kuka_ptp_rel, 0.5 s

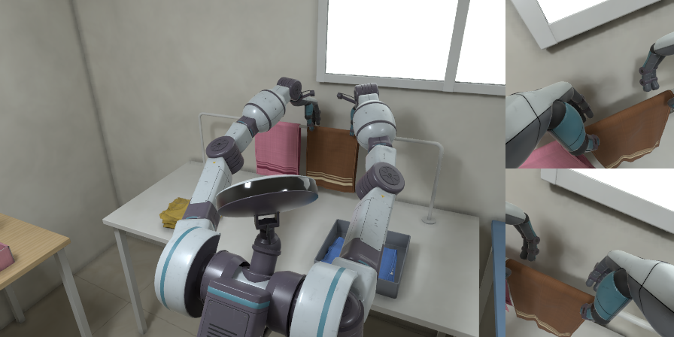R joints 137 3 -60 30 60 -72 28, 1080 6 1190, 10 21 -97, 99 0 10, 40, tips 21 27 153, 30 88 154, 5 88 155. L joints 142 20 -80 36 84 -68 21, 1079 194 1189, 9 -21 -97, -100 -1 -10, 39, tips 21 -28 153, 30 -88 154, 6 -88 154. Torso joints 291. Base. Camera -554 -367 1816, 79 43 -44, 46 -89 -4

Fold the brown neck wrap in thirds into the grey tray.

R: PTP_REL {A1 -1.13, A2 0.19, A3 0.08, A4 0.84, A5 -0.26, A6 -0.56, A7 0.52}
R: GRIP(39.9)
L: PTP_REL {A1 -0.98, A2 -0.01, A3 0.28, A4 -0.23, A5 -0.19, A6 -0.44, A7 -0.29}
L: GRIP(39.9)
